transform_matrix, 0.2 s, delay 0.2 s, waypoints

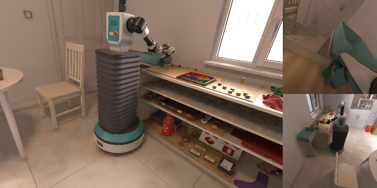R 619 -86 837, 0 2 -100, 27 96 2, 17, tips 15 25 124, 15 70 125, 6 43 74, -10 40 66, -21 39 60. Base. Camera -976 -1030 1215, 73 56 -40, 63 -77 7
matrix: -0.961 0.275 0.001 0.619 0.275 0.961 0.018 -0.086 0.004 0.018 -1.000 0.837; gripper: 0.017; thumb: 0.015 0.025 0.124; index: 0.015 0.070 0.125; middle: 0.006 0.043 0.074; ring: -0.010 0.040 0.066; little: -0.021 0.039 0.060
base: 0.000 0.000 0.000

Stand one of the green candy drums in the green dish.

matrix: -0.961 0.275 0.001 0.619 0.275 0.961 0.018 -0.086 0.004 0.018 -1.000 0.840; gripper: 0.000; thumb: 0.015 0.033 0.123; index: 0.016 0.062 0.124; middle: 0.006 0.043 0.072; ring: -0.010 0.040 0.064; little: -0.021 0.039 0.057
